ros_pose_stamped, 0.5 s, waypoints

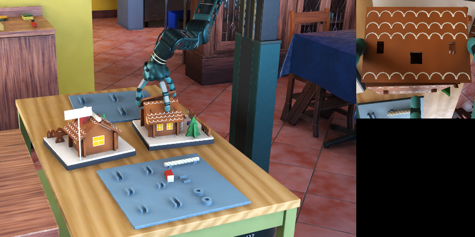R 488 338 135, -13 2 -99, -87 48 12, 140, tips 0 -82 152, 73 42 152, -59 34 156. Base. Camera 1156 2061 783, -37 -86 -36, -92 39 2
pose: {position: {x: 0.4883, y: 0.3379, z: 0.1348}, orientation: {x: 0.507, y: -0.859, z: -0.041, w: 0.052}}
gripper: {position: 0.1397}
thumb: {thumb_x: 0.0000, thumb_y: -0.0821, thumb_z: 0.1523}
index: {index_x: 0.0729, index_y: 0.0421, index_z: 0.1516}
middle: {middle_x: -0.0589, middle_y: 0.0340, middle_z: 0.1557}
base: {forward: 0.0000, left: 0.0000, turn_left: 0.000}

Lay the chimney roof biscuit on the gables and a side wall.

pose: {position: {x: 0.4925, y: 0.3427, z: 0.1286}, orientation: {x: 0.482, y: -0.876, z: -0.016, w: 0.015}}
gripper: {position: 0.1252}
thumb: {thumb_x: 0.0000, thumb_y: -0.0711, thumb_z: 0.1555}
index: {index_x: 0.0598, index_y: 0.0346, index_z: 0.1560}
middle: {middle_x: -0.0588, middle_y: 0.0335, middle_z: 0.1558}
